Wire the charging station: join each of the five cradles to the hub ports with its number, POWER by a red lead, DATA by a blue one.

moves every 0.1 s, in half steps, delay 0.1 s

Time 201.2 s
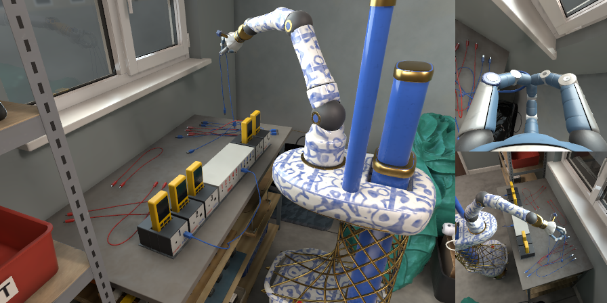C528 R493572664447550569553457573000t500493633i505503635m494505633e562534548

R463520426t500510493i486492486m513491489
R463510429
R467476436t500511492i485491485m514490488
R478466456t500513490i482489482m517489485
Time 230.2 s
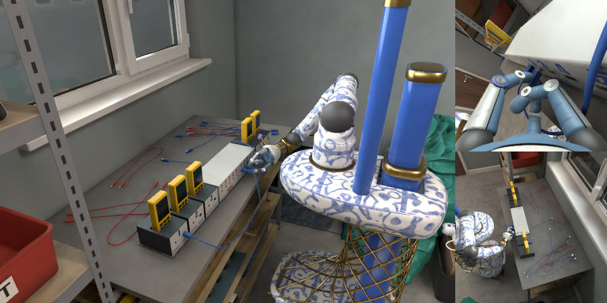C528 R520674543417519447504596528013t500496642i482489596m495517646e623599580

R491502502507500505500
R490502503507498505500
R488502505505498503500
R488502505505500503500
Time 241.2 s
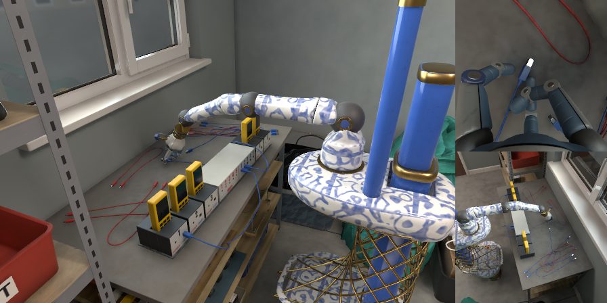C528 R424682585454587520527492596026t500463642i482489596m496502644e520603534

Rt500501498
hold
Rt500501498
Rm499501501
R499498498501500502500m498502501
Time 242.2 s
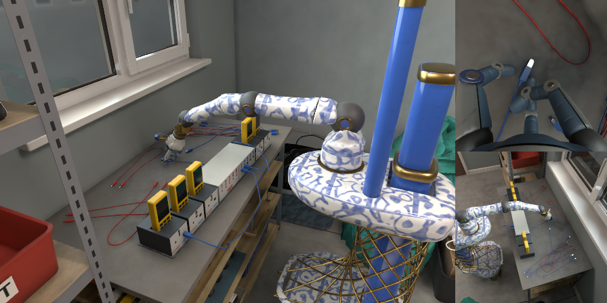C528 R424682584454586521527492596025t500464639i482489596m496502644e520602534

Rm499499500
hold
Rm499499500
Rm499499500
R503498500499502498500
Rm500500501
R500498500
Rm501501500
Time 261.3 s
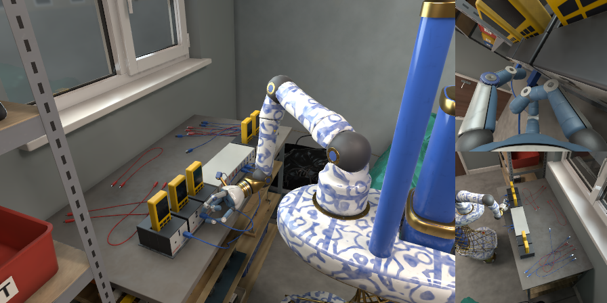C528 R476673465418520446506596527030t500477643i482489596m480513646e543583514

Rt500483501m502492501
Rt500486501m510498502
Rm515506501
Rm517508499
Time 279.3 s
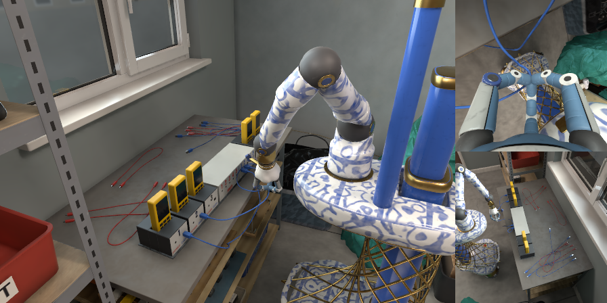C528 R536673499511593536597481518000t500493634i506504635m494504633e558548440

B465500500
B475500500
hold
Rt500513490i483490483m516490486
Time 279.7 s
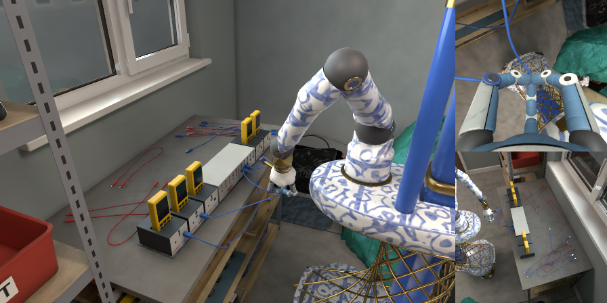C528 R547673493511593536597482518000t500492634i506504635m494504633e568548434

Rt500515488i480488480m518489483
Rt500517486i478487477m520488480
Rt500518484i476486474m522487477
Rt500520482i475485470m524486474
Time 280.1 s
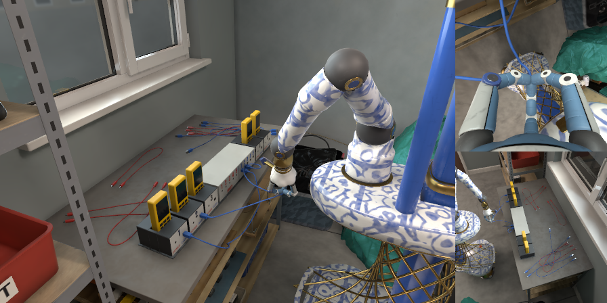C528 R546673493511593536597482518000t500492634i506504635m494504633e568548435

Rt500521482i474485469m524485473
hold
hold
R488484486503498500500
R474468472504494499500
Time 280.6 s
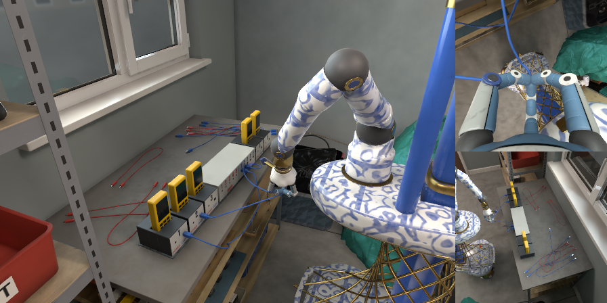C528 R545672492511593536597481518000t500493634i506504635m494504633e569548433

R463454460504492499500
R455446454506490498500i474484469
R455440451506490498500
R455436451507490499500
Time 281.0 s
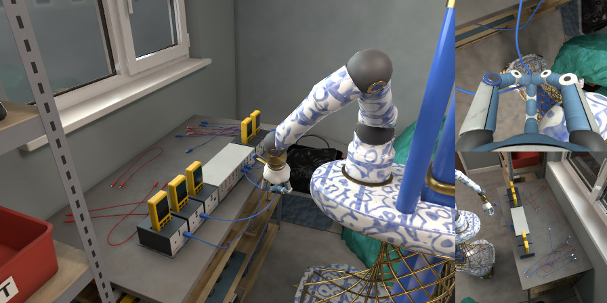C528 R537660483510591540595479524000t500493634i506504635m494504633e580547426

R459432456507492499500
R465430456507494499500m525485473e539506475
R465428456506494498500e536508474
R468428456506494498500e527504485
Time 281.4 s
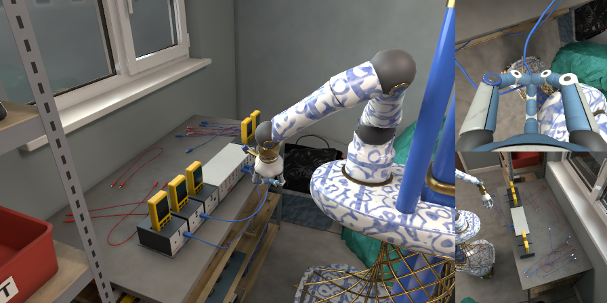C528 R529645473508589545593477528000t500493634i506504635m494504633e589547421

R470436462507494499500e519500494
R474444467507494499500m525485472e513498497
R479454473504496499500e506500498
R484468482502498499500
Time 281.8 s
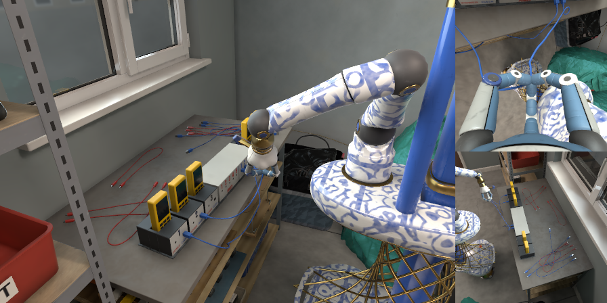C528 R523633466507587549592476531000t500493634i506504635m494504633e592547420

R492484491502498499500
hold
hold
hold
R515516490496500501500
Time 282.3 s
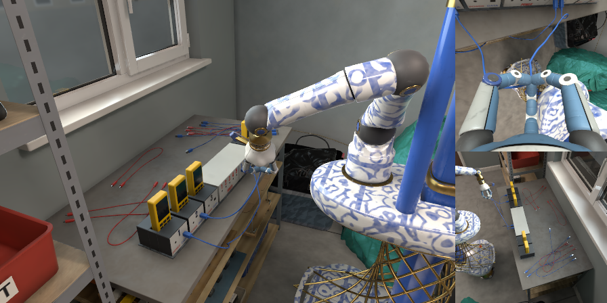C528 R522631465507587550592475531000t500493634i506504635m494504633e592547420

R530536477490498501500e523500493
R544552465486496502500
R548564461483496502500e526486506
R547574465481496503500t500519483i475485472m523486475e513484512
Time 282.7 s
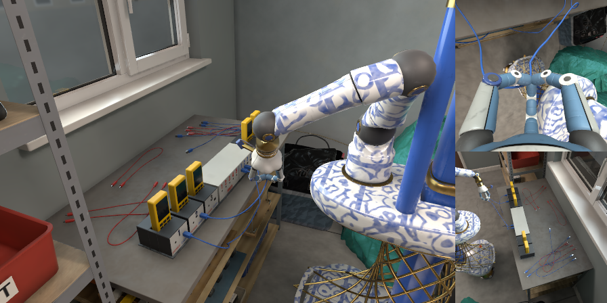C528 R529640459505590543591478535000t500493634i506504635m494504633e598546420

R542582472481494503500t500521481i474484469m525485472
R533588477482494500500
R525590483482496500500
R519582489483496502500
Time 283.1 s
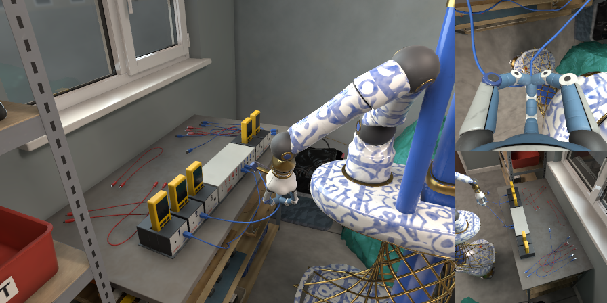C528 R537658453503595531590484541000t500493634i506504635m494504633e594546420

R516570491486496502500
R513554494487498500500
R510540494490498501500
R505520496
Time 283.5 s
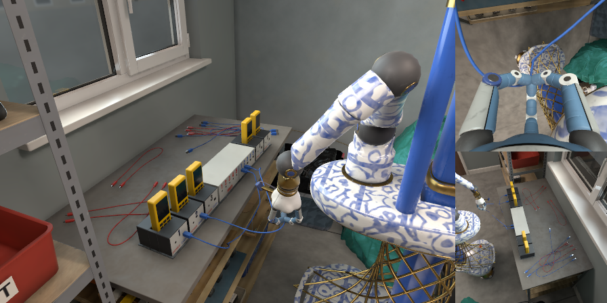C528 R540673451501597522589489544000t500493634i506504635m495504633e586548421

R502506499t500519483i475485472m523486475
Rt500516487i479487478m519488481
Rt500512491i483490484m515491487
Rt500511492i487492489m512492490
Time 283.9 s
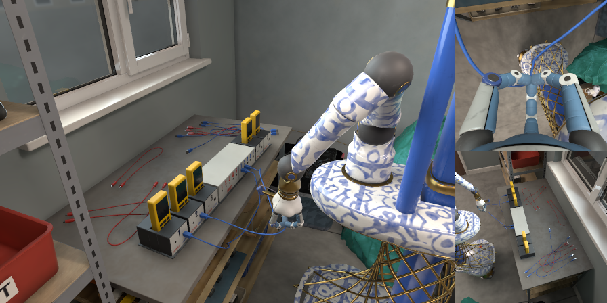C528 R540675450501598521589490545000t500493634i506504635m494504633e585548422

Rt500502501i493495497m505496499
Rt500480512i517509512m482510514
Rt500450517i541523516m459523517
Rt500434510i556532511m446531512
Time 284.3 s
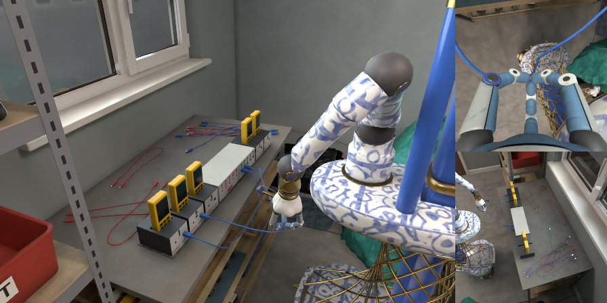C528 R540675450501598521589490545034t500473647i520512647m479512647e585548422

Ri549528501m456525503
Rt500472495i531518494m470517495
Rt500488496i515509495m484509495
Rt500494498
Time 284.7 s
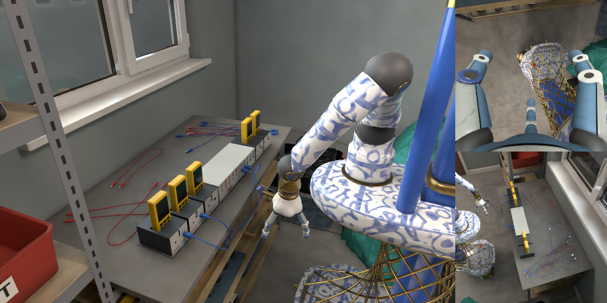C528 R540675450501598521589490545141t500421647i568539647m433538648e585548422

hold
hold
Rm499501500
hold
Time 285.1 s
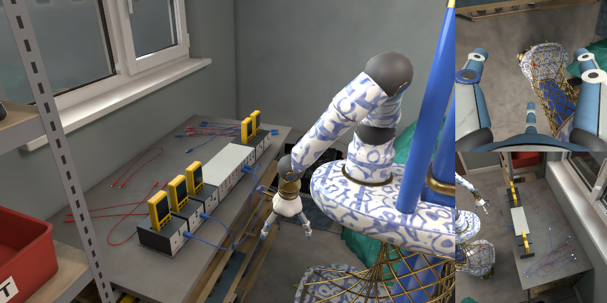C528 R540675450501598521589490545142t500418646i570541647m429541647e585548422

hold
hold
hold
hold
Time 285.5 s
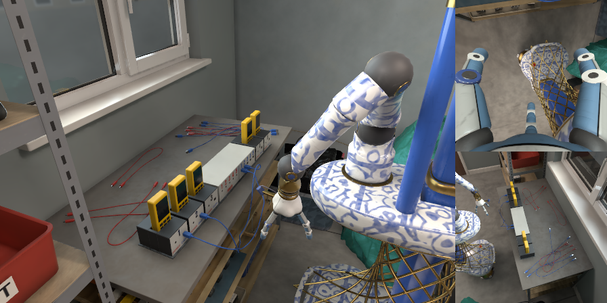C528 R540675450501598521589490545142t500418646i570541647m429541647e585548422

hold
hold
hold
hold
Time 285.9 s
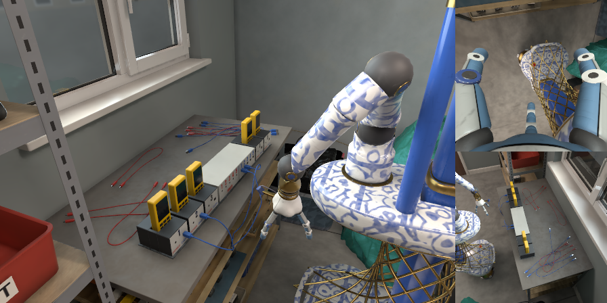C528 R540675450501598521589490545142t500418646i570541647m429541647e585548422

hold
hold
Rt500503500i495497501m503498500
Rt500508502i480488506m513492504
